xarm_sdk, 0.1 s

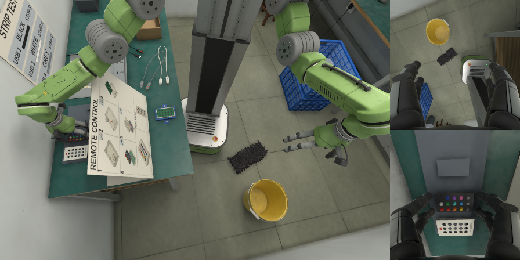R 452 -574 810, 1 0 -100, -29 96 0, 85, tips 18 -51 146, 18 51 147, -18 51 147, -18 -51 147. L 432 342 1016, 0 0 -100, 0 -100 0, 126, tips 18 74 147, 18 -74 147, -18 -74 147, -18 74 147. Base. Camera 679 -68 1584, -40 2 -92, -13 99 8
right.set_servo_cartesian([452.5, -574.0, 810.3, -179.8, 0.3, -163.0])
right.set_gripper_position(576)
right.move_thumb(18.4, -50.7, 146.4)
right.move_index(18.4, 50.7, 146.7)
right.move_middle(-18.4, 50.7, 146.8)
right.move_ring(-18.4, -50.7, 146.7)
left.set_servo_cartesian([431.7, 342.3, 1016.0, -179.9, 0.1, 0.0])
left.set_gripper_position(850)
left.move_thumb(18.4, 74.0, 146.6)
left.move_index(18.4, -74.1, 146.5)
left.move_middle(-18.4, -74.1, 146.5)
left.move_ring(-18.4, 74.1, 146.5)
base.move(0.0, 0.0, 0.0)

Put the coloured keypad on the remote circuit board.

right.set_servo_cartesian([452.4, -574.2, 810.5, -179.8, 0.4, -163.0])
right.set_gripper_position(439)
right.move_thumb(18.4, -36.7, 146.4)
right.move_index(18.4, 39.7, 146.7)
right.move_middle(-18.4, 39.7, 146.8)
right.move_ring(-18.4, -39.7, 146.7)
left.set_servo_cartesian([431.9, 342.3, 1016.0, -179.9, 0.0, 0.0])
